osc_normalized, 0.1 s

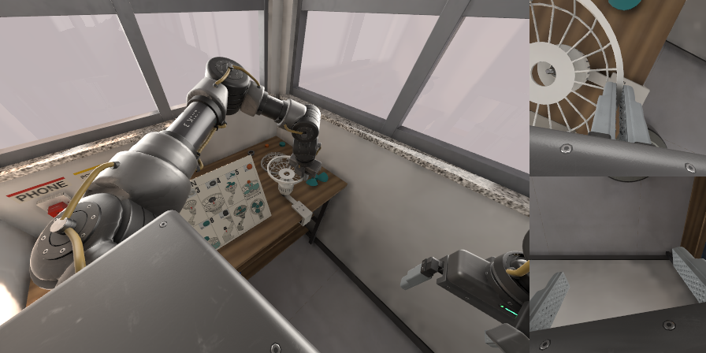R 356 -153 336, 0 0 -100, 0 100 0, 110. L 622 258 190, 31 3 -95, 0 -100 -3, 6. Base. Head 40 45. Camera 114 52 708, 55 45 -70, 64 -77 0

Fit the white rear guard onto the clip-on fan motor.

[0.000, 0.000, 0.000, 0.000, 0.000, 0.000, -1.00, 0.001, -0.003, -0.043, 0.004, -0.005, 0.001, 1.00, 0.000, 0.000, 0.000, 0.000, 0.000]
